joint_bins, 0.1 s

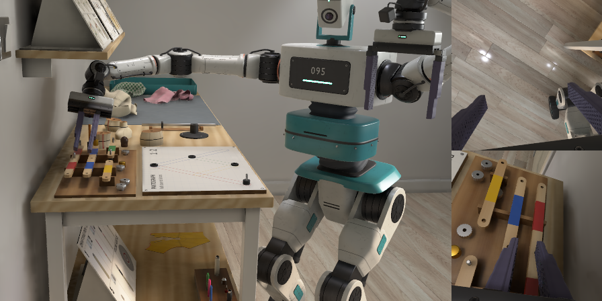R joints 92 57 -100 48 -49 60 -75, 659 -456 74, 51 41 -76, 76 -63 17, 28. L joints -33 125 55 89 119 -105 28, 426 370 273, 0 0 -100, 0 -100 0, 128. Torso joints 215. Base. Camera 1542 821 452, -74 -62 -24, -65 76 3

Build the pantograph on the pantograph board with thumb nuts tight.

127 125 129 122 129 130 125 55 128 128 128 128 128 128 128 255 128 128 128 128
